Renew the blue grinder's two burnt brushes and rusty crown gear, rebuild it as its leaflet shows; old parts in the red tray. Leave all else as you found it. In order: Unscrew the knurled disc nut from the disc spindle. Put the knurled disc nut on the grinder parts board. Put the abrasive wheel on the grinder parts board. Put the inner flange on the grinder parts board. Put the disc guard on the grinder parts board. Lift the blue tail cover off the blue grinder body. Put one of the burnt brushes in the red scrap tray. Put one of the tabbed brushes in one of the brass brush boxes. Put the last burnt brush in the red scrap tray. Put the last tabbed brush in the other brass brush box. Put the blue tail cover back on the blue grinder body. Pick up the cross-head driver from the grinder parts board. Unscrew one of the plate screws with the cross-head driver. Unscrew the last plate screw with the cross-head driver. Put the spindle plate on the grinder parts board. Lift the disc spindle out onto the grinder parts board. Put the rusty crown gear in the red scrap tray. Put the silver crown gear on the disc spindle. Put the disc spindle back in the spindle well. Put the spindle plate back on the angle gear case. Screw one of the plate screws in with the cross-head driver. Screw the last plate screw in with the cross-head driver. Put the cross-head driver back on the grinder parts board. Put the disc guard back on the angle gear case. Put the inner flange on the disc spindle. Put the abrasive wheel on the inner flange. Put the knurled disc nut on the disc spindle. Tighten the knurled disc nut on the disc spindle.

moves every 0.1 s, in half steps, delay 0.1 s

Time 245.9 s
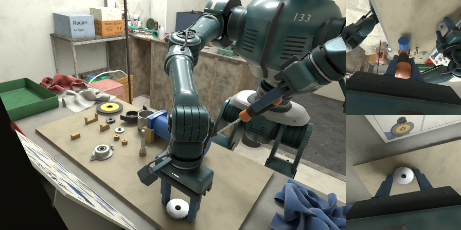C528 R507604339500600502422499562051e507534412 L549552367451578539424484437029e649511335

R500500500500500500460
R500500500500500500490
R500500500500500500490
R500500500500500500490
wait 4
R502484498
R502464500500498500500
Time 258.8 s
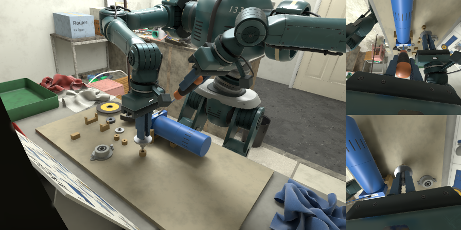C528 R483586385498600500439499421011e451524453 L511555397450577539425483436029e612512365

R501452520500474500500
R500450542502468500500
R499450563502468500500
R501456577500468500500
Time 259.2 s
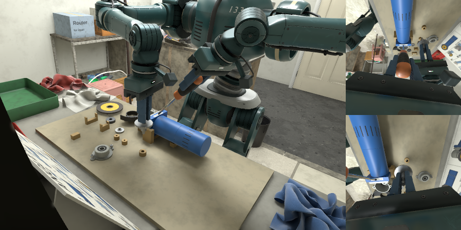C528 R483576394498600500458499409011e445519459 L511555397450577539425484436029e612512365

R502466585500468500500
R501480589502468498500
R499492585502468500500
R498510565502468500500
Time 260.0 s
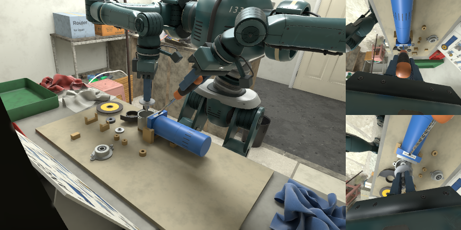C528 R483576418498600500496499400011e434519476 L511555397450577539425484436029e612512365

R502526502
R500524502
R498522500
hold
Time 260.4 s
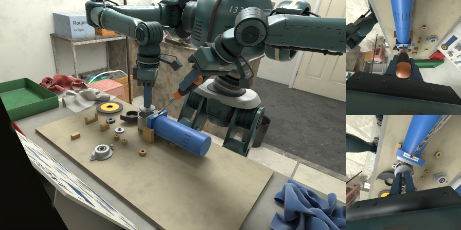C528 R483582419498600500496500400011e434522476 L511555397450577539425484436029e612512365

R500504500
hold
hold
R500502498
R498504498500502500500
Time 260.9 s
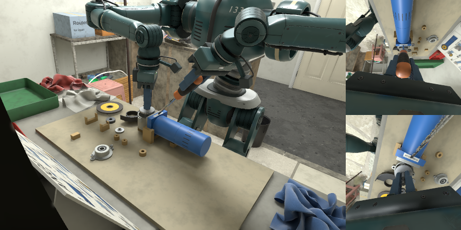C528 R483583418498600499495499400011e434523476 L511555397450577539425484436029e612512365

R498506498
R498508500
R498510500
R500510500
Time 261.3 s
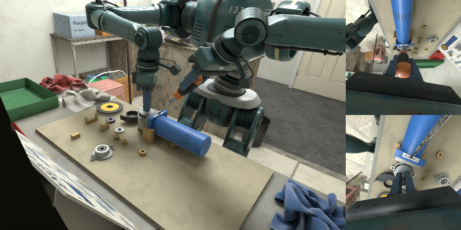C528 R483585418498600500495499400011e434524476 L511555397450577539425484436029e612512365

R500506500
hold
hold
hold
R500506498
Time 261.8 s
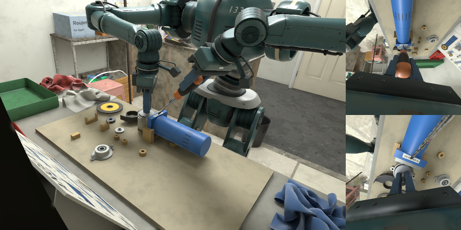C528 R483586418498600499495499400011e434524476 L511555397450577539425483436029e612512365

R500512498
R500514498
R498510498
R498510498
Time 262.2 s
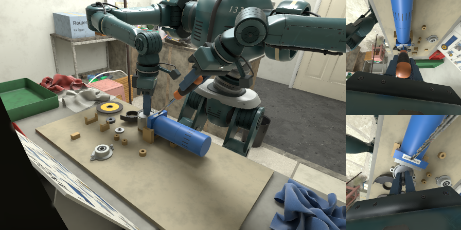C528 R483587418498600500495500400011e434525475 L511555397450578538425483436029e612512365

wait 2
R498500498
R498494498
R498492498
hold
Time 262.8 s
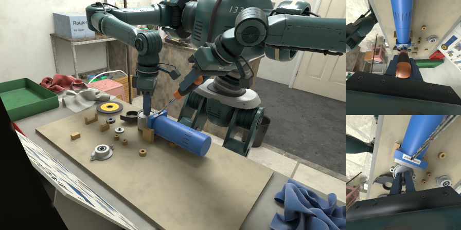C528 R483587418498600500495500400011e434525475 L511555397450577539425483436029e612512365

hold
R500496500
R500498500500500500515
R500500500
R500500500
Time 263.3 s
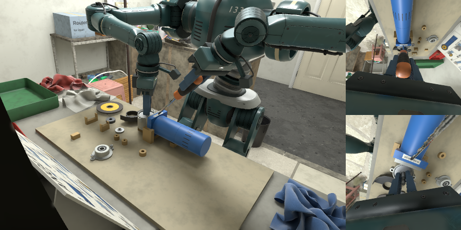C528 R483587418498600500495500400023e434525475 L511555397450578539425483436029e612512365

hold
hold
hold
R500476500 L502492498
R498454502 L501482496500502498500
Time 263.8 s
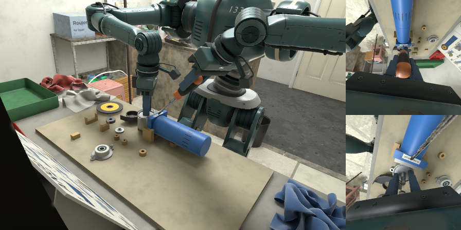C528 R483585418498600500495500400026e434524475 L511555397451578539425484436029e612512365

R500444502e496466503 L499482496
R498448498500500500526e500466500 Le500498500
R482456476
R465466455
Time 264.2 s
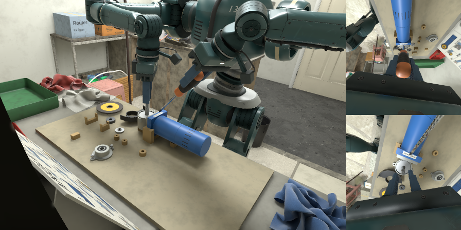C528 R481574416498600500495499400036e434518475 L511553396451578539424484437029e611511365

R450488437
R441510428
R436526425
R438536424
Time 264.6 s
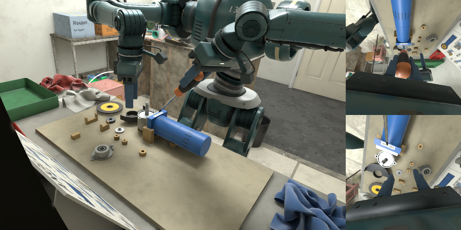C528 R469575401499600500495500400052e437519470 L511553396451578539424484437029e611511365

R442544426
R445550429
R455554444498500502500
R468552460
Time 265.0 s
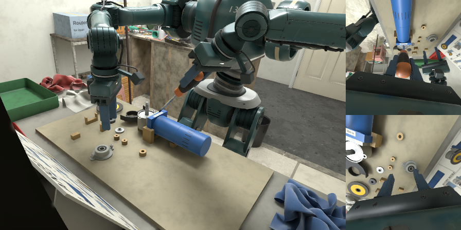C528 R458585387499600500494500400052e444524460 L511553396451578539424484437029e611511365

R483540478
R495524491
R500512498
hold
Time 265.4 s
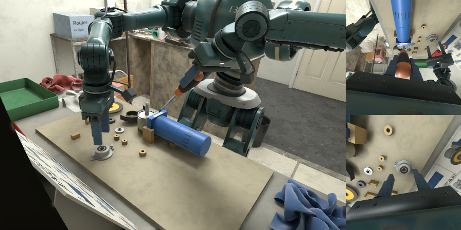C528 R456591384498600500495500400052e446527458 L511553396451578539424484437029e611511365

hold
hold
R496522499
R494544499
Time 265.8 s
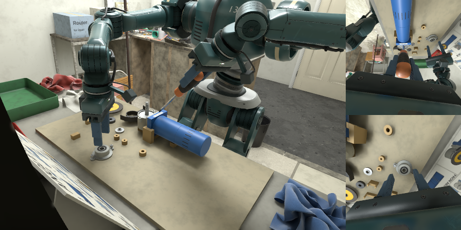C528 R456591384498600499495499400052e446527458 L511553396451578539424484437029e611511365

R496548499
R498534498
R500526500
R500518500
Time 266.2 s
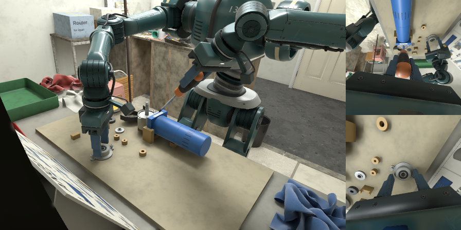C528 R455601383498600500495500400052e448533457 L511553396451578539424484437029e611511365

R500510500
hold
R500500500
hold
R500500500500500500460
